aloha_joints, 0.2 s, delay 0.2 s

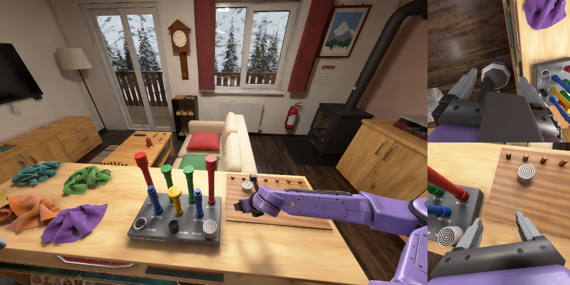R joints 107 76 59 135 32 72 47, 467 -252 147, 53 3 -85, 4 -100 -1, 72. L joints 166 94 41 110 -13 -160 137, 381 464 330, 0 0 -100, 72 -69 0, 94. Torso joints 774. Base. Camera 136 -23 711, 81 -22 -54, -26 -97 0
[2.902, 1.636, 0.717, 1.920, -0.230, -2.792, 2.386, 1.00, 1.870, 1.331, 1.029, 2.364, 0.566, 1.262, 0.828, 0.76, 0.774, 0.000, 0.000, 0.000]

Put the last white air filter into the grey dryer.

[2.903, 1.635, 0.716, 1.920, -0.233, -2.790, 2.384, 1.00, 1.946, 1.650, 1.029, 2.219, 0.790, 1.168, 0.347, 0.76, 0.774, 0.000, 0.000, 0.000]
